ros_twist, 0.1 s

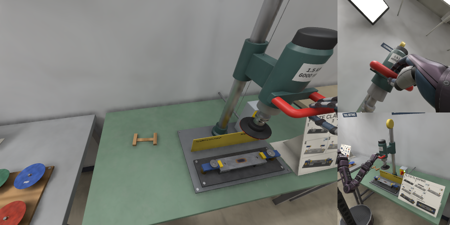R 339 -389 438, 86 30 -42, 42 4 90, 16, tips 13 31 103, 20 60 106, 5 59 106, -9 35 47, -18 35 43. Base. Camera 128 -8 670, 73 -6 -69, -8 -100 0

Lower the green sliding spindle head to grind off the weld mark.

twist: {linear: {x: 0.007, y: -0.006, z: -0.223}, angular: {x: 0.00, y: 0.00, z: 0.00}}
gripper: {position: 0.001}
thumb: {thumb_x: 0.013, thumb_y: 0.009, thumb_z: -0.005}
index: {index_x: 0.000, index_y: 0.000, index_z: 0.000}
middle: {middle_x: -0.006, middle_y: 0.012, middle_z: 0.005}
ring: {ring_x: 0.000, ring_y: 0.000, ring_z: 0.000}
little: {little_x: 0.000, little_y: 0.000, little_z: 0.000}
cmd_vel: {linear: {x: 0.000, y: 0.000}, angular: {z: 0.00}}
